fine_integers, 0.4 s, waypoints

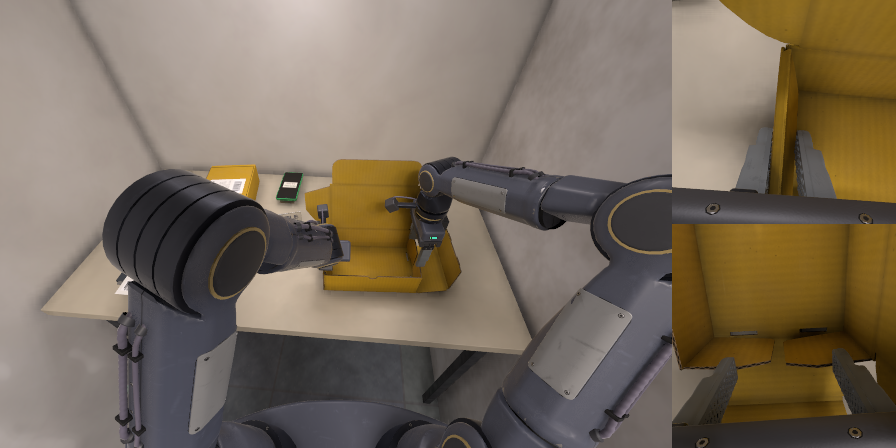R 492 -207 83, 1 1 -100, 100 1 1, 77. L 506 20 42, 56 -2 -83, -3 -100 1, 18. Base. Head 0 46. Camera 52 -1 630, 69 0 -72, 0 -100 0
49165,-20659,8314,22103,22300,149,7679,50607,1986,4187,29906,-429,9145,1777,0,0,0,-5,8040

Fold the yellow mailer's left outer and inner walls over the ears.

48803,-20772,7082,22122,22332,20,7829,50675,2348,4306,29995,-368,9165,29,-1,15,3,-3,8038
